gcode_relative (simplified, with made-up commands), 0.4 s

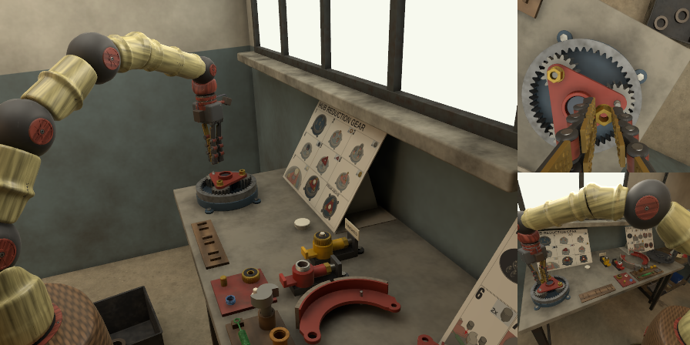R 725 300 942, 0 -1 -100, -11 99 -1, 18. Camera 21 -829 1432, 57 73 -39, 76 -64 -8

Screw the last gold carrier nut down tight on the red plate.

G91 G1 X2.0 Y13.8 Z-26.4 A-0.1 B0.0 C4.3 S9.2
